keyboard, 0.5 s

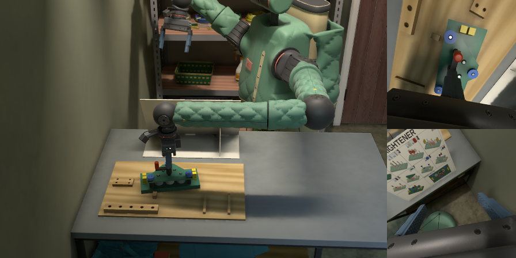R -101 811 1959, -18 90 -39, -91 0 41, 110. L -110 1037 1425, 0 100 0, -13 0 99, 0. Base. Camera 1140, -1 53 85, 100 2 0

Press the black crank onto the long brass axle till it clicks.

R> a2 f1 s2 L> r24 s2
